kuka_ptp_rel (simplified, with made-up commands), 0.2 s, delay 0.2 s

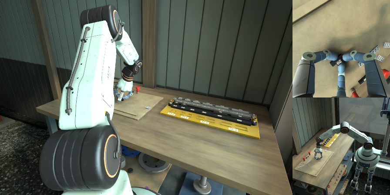R joints 69 39 83 44 50 -31, 295 -548 14, 42 -3 -91, 39 -90 21, 17, tips 0 -18 132, 11 6 133, -16 10 132. Torso joints 166. Base. Camera -267 171 414, 43 -81 -40, -88 -47 0

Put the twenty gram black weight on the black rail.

PTP_REL {A1 1.99, A2 -1.85, A3 -0.23, A4 -1.11, A5 2.73, A6 0.21}
GRIP(1.1)
